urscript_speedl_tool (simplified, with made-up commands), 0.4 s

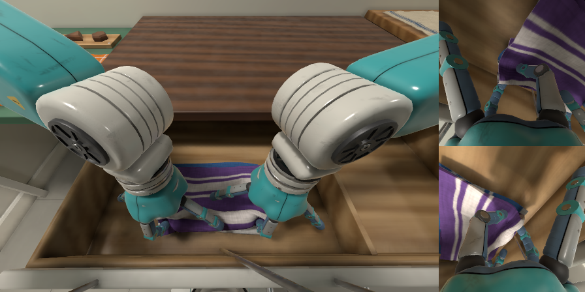R 80 299 52, -5 98 -18, -25 -19 -95, 24, tips 0 -19 123, 97 0 108, 0 19 123, -94 0 111. L -94 300 50, -4 98 -19, 24 20 95, 24, tips 0 19 123, 96 0 108, 0 -19 123, -96 0 108. Base. Head -1 56. Camera 1046, 0 83 56, 100 0 0

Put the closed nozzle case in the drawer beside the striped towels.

right: speedl(in_tool([0.004, 0.013, 0.006, -0.03, -0.01, 0.00]), a=5)
right: rq_move(206)
right: set_thumb([0.000, 0.000, 0.000])
right: set_index([0.000, 0.000, 0.000])
right: set_middle([0.000, 0.000, 0.000])
right: set_ring([0.000, 0.000, 0.000])
left: speedl(in_tool([-0.002, -0.013, 0.004, 0.03, 0.02, 0.00]), a=5)
left: rq_move(204)
left: set_thumb([0.000, 0.000, 0.000])
left: set_index([0.000, 0.000, 0.000])
left: set_middle([0.000, 0.000, 0.000])
left: set_ring([0.000, 0.000, 0.000])
set_base([0.000, 0.000, 0.000])
set_head([0.00, 0.00])
